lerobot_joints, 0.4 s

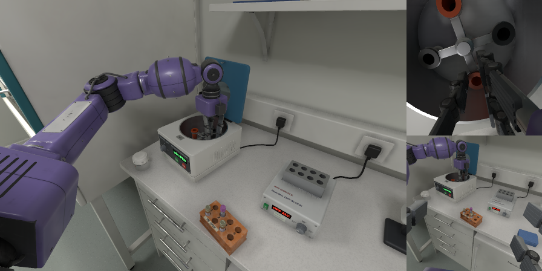R joints -12 98 78 137 -30 36 -17, 373 -76 383, 28 92 -27, 93 -33 -16, 128. L joints 5 101 30 80 99 -96 -61, 478 598 120, 0 -1 -100, 85 53 0, 20. Torso joints 395. Camera 406 -26 541, 5 83 -56, 100 -8 -2
{"right_j1.pos": -12.3, "right_j2.pos": 97.7, "right_j3.pos": 77.8, "right_j4.pos": 137.2, "right_j5.pos": -30.2, "right_j6.pos": 36.3, "right_j7.pos": -17.1, "right_grip.pos": 100, "left_j1.pos": 4.8, "left_j2.pos": 101.4, "left_j3.pos": 30.2, "left_j4.pos": 80.1, "left_j5.pos": 99.1, "left_j6.pos": -96.4, "left_j7.pos": -60.6, "left_grip.pos": 16, "t1.pos": 395.3}

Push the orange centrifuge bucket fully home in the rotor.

{"right_j1.pos": -12.3, "right_j2.pos": 97.7, "right_j3.pos": 77.8, "right_j4.pos": 137.2, "right_j5.pos": -30.2, "right_j6.pos": 36.3, "right_j7.pos": -17.0, "right_grip.pos": 100, "left_j1.pos": 4.8, "left_j2.pos": 101.3, "left_j3.pos": 29.7, "left_j4.pos": 80.3, "left_j5.pos": 99.1, "left_j6.pos": -95.8, "left_j7.pos": -60.6, "left_grip.pos": 11, "t1.pos": 395.2}
